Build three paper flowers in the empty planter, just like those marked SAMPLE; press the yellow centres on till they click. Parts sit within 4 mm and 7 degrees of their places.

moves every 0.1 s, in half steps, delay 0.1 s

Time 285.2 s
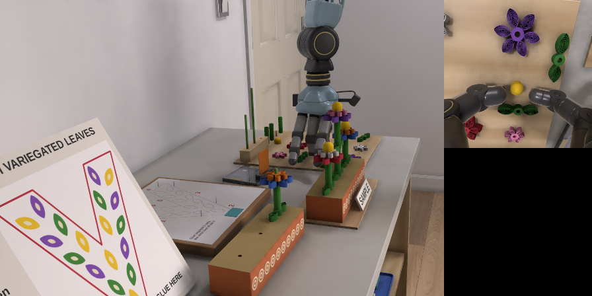C517 R557606571498600495458495409025t500474658i530625657m500523660r470624657e593428582

Rt500503500m500495500
Rt500503500m500495500
Rt500503500m500495500
R500500500t500504500m500495500
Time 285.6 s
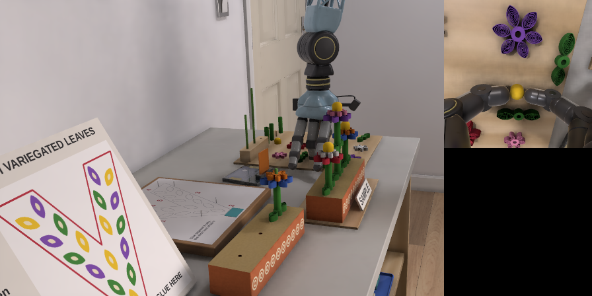C517 R557607571498600495458495409017t500477658i530625657m500518660r470624657e593428582

Rt500500499m500498499r500499501
Rt500501498i500496504m500496497r500493506
R500498500i500492507
R500482500t500504499i500491507m500495498r500492506
R499462498t500504499i500492506r500492506
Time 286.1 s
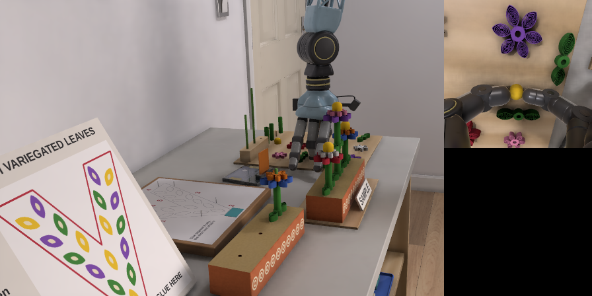C517 R557607571498600495458495409015t500477657i530620661m500516659r470619662e593427582

R494442491500492500500i500494505r500492506
R484432481500484500500i500492505m500495498r500492505
R462432459500478500500i500493505r500492505
R444440438499474498500i500495503r500493504
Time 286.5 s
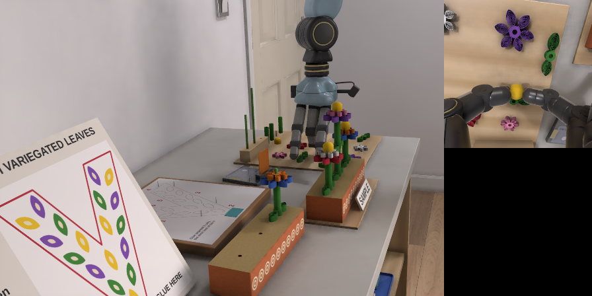C517 R554594568498600495465495406014t500478658i530610669m500516660r470609669e601419582

R430452424499472498500i500495503r500492504
R426462420499472498500i500497501
R426466415498472501500i500497502
R426466415498472501500i500497501
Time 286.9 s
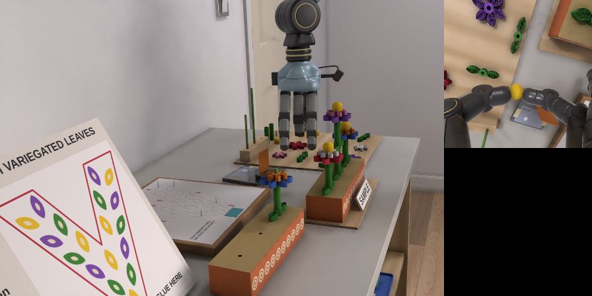C517 R540585553500600495484495401014t500478658i530604672m500516660r470601673e599419578

R432466413500472500500i500496502
R436466409500472500500
R444466402498472501500
R451464401498472501500
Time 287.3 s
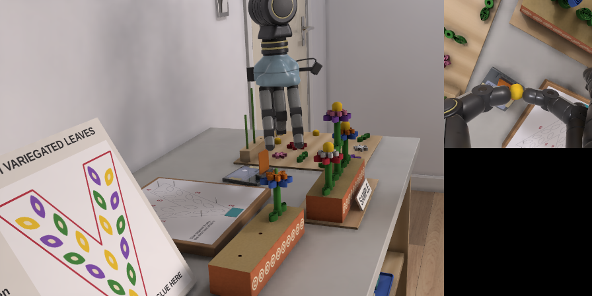C517 R526578534501600495505495400014t500478658i530601673m500516660r470600673e594422571

R461466399500472500500
R467464395501472502500
R477464391499472503500
R487464389498472501500
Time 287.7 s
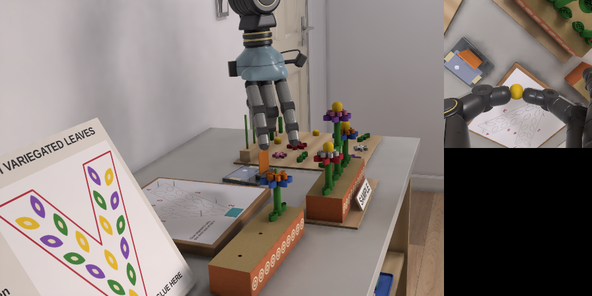C517 R518570513502600495525495403014t500478658i530601673m500516660r470600673e589425562

R493468389498472501500
R497472387500472500500
R499478387500472500500
R499488389500472500500
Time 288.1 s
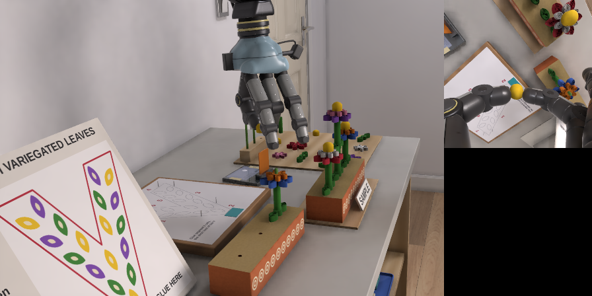C517 R517564490503600495544495410014t500478658i530601673m500516660r470600673e586428552

R501510399498472501500
R501530416498472501500
R501542448500472500500
R499540477500474500500
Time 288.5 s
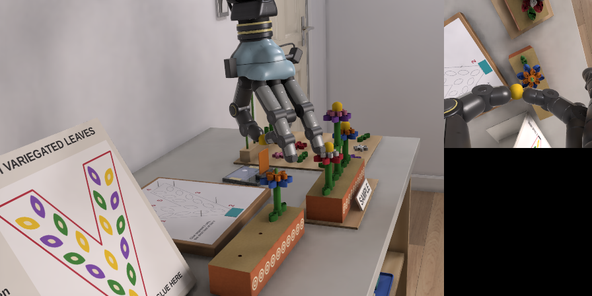C517 R517567470504600496561494421014t500478658i530601673m500516660r470600673e580435542

R502526493498484501500
hold
hold
hold
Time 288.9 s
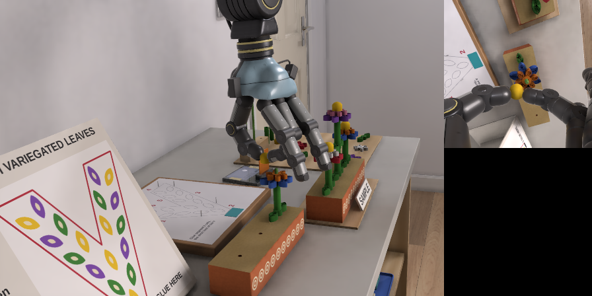C517 R517571468504600496568494427014t500478658i530601673m500516660r470600673e578438542

R513502495
R524506491
R524508491
R513508495
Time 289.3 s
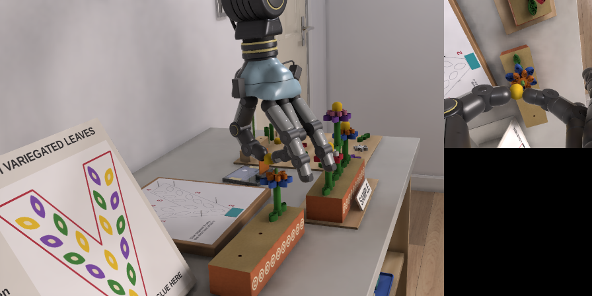C517 R520572467504600496568494427014t500478658i530601673m500516660r470600673e579437541

hold
R502502499
hold
hold
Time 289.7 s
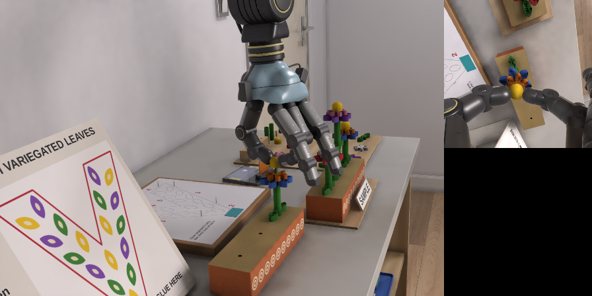C517 R521573466504600496568494427014t500478658i530601673m500516660r470600673e579437541

R501500502
hold
R501502502
R500506500
R500510500
R500510500
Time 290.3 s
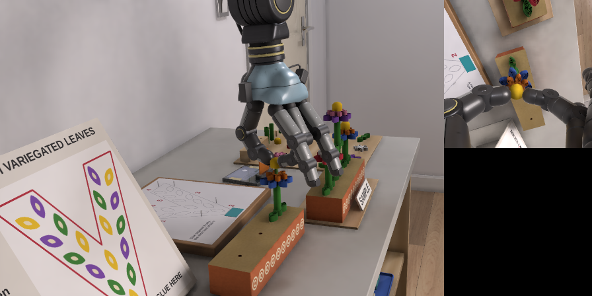C517 R521574466504600496568494427014t500478658i530601673m500516660r470600673e578438541

R500508500
R500508500
R500508500
R500506500
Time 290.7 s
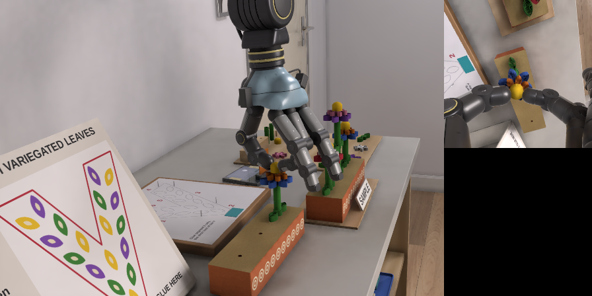C517 R521576466504600496568494427014t500478658i530601673m500516660r470600673e578439540

R500498500
hold
hold
hold
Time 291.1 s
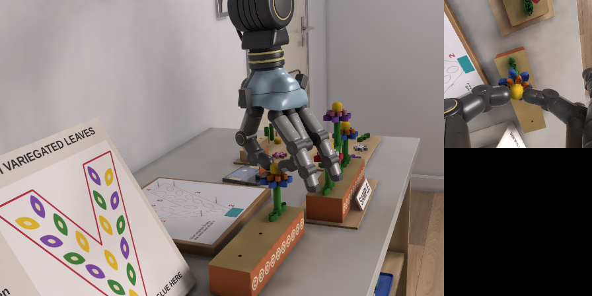C517 R521576466504600496568494427014t500479658i530601673m500516660r470600673e578438540

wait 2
R503504501t500504498i500501499m500492496r500502500
R503506501t500509496i500503498m500484492r500504498
R500510500t500515492i500502499m500476485r500502499
R500514500t500516491i500498501m500475484r500497501
R500518500t500516492i500495503r500494503
